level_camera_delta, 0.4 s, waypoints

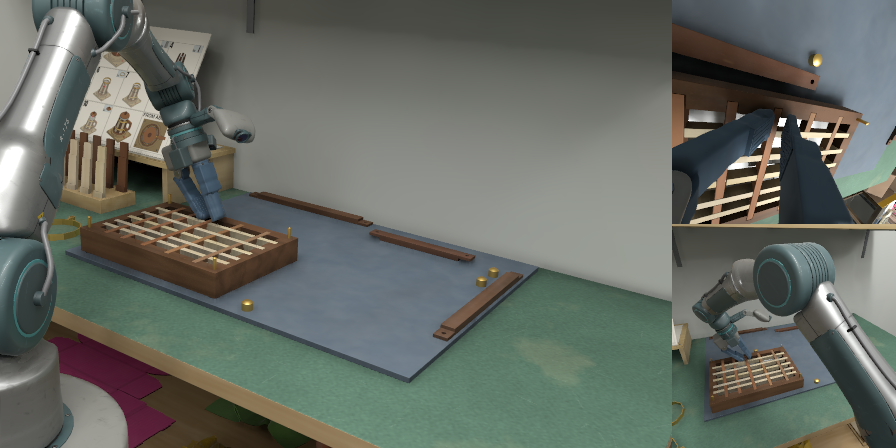R -200 437 1316, 37 91 -18, 75 -41 -52, 14. Base. Camera 506, 2 32 95, 100 -6 0

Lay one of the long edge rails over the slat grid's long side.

R501500499500500500510
